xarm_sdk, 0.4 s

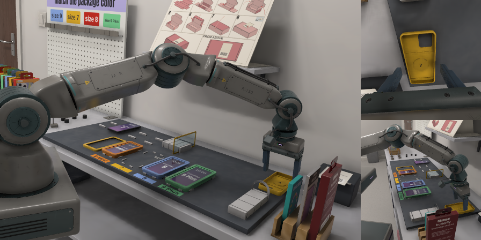R 779 -113 825, 19 8 -98, -41 91 0, 83. Base. Camera 16 -801 1223, 48 84 -26, 88 -47 9
arm.set_servo_cartesian([778.7, -112.7, 824.5, -179.9, 12.1, -155.8])
arm.set_gripper_position(643)
base.move(0.0, 0.0, 0.0)

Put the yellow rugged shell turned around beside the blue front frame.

arm.set_servo_cartesian([777.9, -113.6, 799.2, -179.9, 12.1, -155.8])
